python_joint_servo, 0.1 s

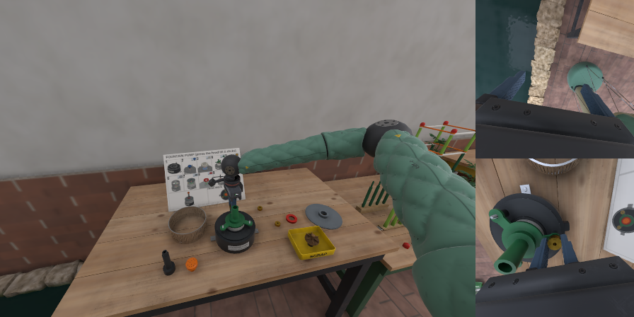R joints 101 38 -113 109 -86 72 -29, 727 -120 115, 0 1 -100, 99 12 0, 25. L joints 114 106 -88 134 103 -112 30, 387 578 342, 0 0 -100, 0 -100 0, 110. Torso joints 631. Base. Camera 149 -16 642, 88 -19 -44, -21 -98 0
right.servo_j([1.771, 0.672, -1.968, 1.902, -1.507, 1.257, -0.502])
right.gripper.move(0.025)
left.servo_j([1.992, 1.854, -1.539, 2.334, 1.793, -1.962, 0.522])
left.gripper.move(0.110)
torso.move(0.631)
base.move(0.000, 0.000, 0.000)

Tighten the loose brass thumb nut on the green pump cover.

right.servo_j([1.784, 0.668, -1.984, 1.903, -1.501, 1.245, -0.032])
right.gripper.move(0.000)
left.servo_j([1.993, 1.853, -1.537, 2.333, 1.795, -1.964, 0.523])
